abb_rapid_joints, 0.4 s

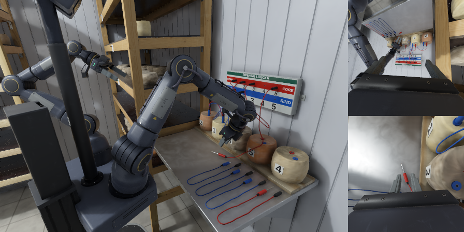R joints -10 38 -54 88 44 72 48, 492 -325 962, 14 47 -87, 97 -23 3, 26. L joints -31 -39 8 113 4 64 -17, 230 103 1292, 52 -63 -58, 77 64 0, 110. Torso joints 519. Base. Camera -213 -681 1404, 67 65 -36, 68 -73 -5
T_ROB_R: MoveAbsJ [-9.9,38.2,-53.5,87.8,44.1,71.6,48.4], vmax, fine, tool0;
T_ROB_R: g_MoveTo 25.8;
T_ROB_L: MoveAbsJ [-31.0,-38.8,8.5,113.4,4.0,64.2,-17.1], vmax, fine, tool0;
T_ROB_L: g_MoveTo 110.0;
Set_torso [518.6];
Set_base [0.0,0.0,0.0];

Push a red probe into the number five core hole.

T_ROB_R: MoveAbsJ [-7.0,41.1,-51.5,88.4,46.5,70.1,47.5], vmax, fine, tool0;
Set_base [-0.1,0.1,0.0];
